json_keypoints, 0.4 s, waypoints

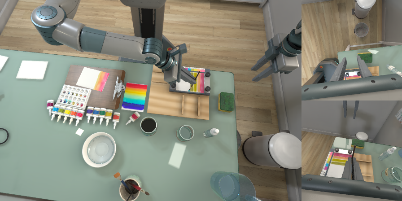R 538 290 136, 1 71 -70, 100 0 1, 5. L 496 544 177, 0 0 -100, 100 4 0, 40. Base. Camera 863 145 770, -31 -5 -95, -12 99 -1
{"right": {"points": [536.6, 203.9, 219.5, 525.4, 289.6, 135.3, 550.0, 289.6, 135.7]}, "left": {"points": [496.3, 543.8, 297.4, 526.2, 544.6, 177.3, 466.2, 542.4, 177.4]}, "base": [0.0, 0.0, 0.000]}

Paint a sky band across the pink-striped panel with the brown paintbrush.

{"right": {"points": [492.7, 204.4, 217.2, 482.2, 289.4, 132.5, 502.3, 289.5, 132.5]}, "left": {"points": [496.5, 543.8, 297.7, 526.3, 544.5, 177.7, 466.3, 542.4, 177.7]}, "base": [0.0, -0.1, 0.000]}
